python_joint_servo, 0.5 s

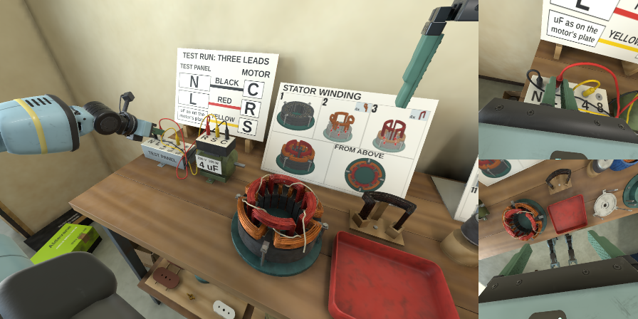R joints 162 13 -99 67 -53 106 -124, 507 -74 361, 0 0 -100, 0 -100 0, 110. L joints -11 100 29 87 84 -24 17, 609 613 102, 81 7 -58, 9 -100 0, 11. Torso joints 358. Base. Camera 207 43 435, 70 40 -59, 50 -87 0
right.servo_j([2.825, 0.233, -1.728, 1.166, -0.924, 1.858, -2.169])
right.gripper.move(0.110)
left.servo_j([-0.186, 1.742, 0.500, 1.519, 1.473, -0.420, 0.290])
left.gripper.move(0.011)
torso.move(0.358)
base.move(0.000, 0.000, 0.000)

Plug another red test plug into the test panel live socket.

right.servo_j([2.825, 0.231, -1.729, 1.162, -0.924, 1.858, -2.170])
left.servo_j([-0.220, 1.753, 0.487, 1.513, 1.461, -0.376, 0.314])
left.gripper.move(0.000)
